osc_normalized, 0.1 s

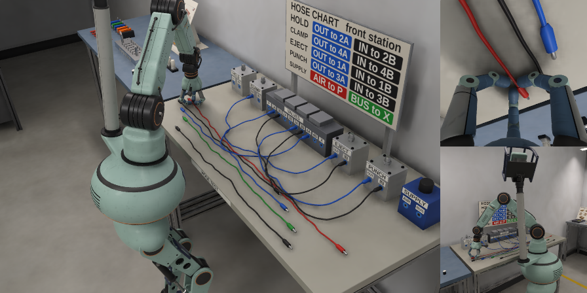R 332 389 1, 2 14 -99, -46 88 11, 14, tips 0 -15 132, 13 7 132, -13 7 133. Base. Camera -400 -1325 1004, 37 74 -56, 87 -48 -7

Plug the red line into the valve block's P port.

[-0.004, -0.002, -0.002, 0.000, 0.000, 0.000, 0.92, 0.000, 0.007, -0.001, -0.006, 0.000, 0.001, 0.006, -0.003, 0.000, 0.000, 0.000, 0.000]
